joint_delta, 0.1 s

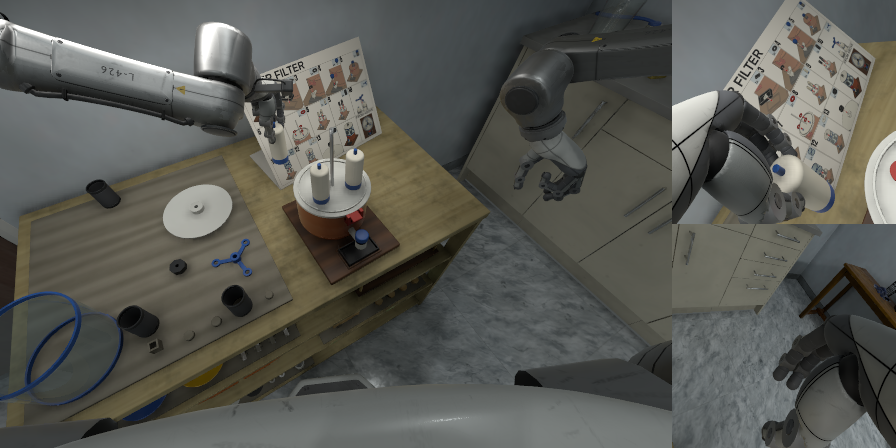R joints 90 79 -108 99 -94 96 -24, 490 -465 205, 0 0 -100, -51 -86 0, 42, tips 14 22 134, 26 79 135, 7 80 135, -11 44 71. L joints 95 51 -103 114 51 -56 93, 677 76 249, 0 -1 -100, -99 15 0, 31, tips 15 -26 134, 26 -73 136, 6 -73 135, -11 -46 60. Torso joints 778. Base. Head -6 55. Camera 128 -8 665, 56 -6 -83, -10 -100 0

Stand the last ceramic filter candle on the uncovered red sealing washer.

R500500500500500500500501t500500500m500500500r500500500 L527433517506527424583485t501472491i498515495m500511496r500500500 B500500500 E500500
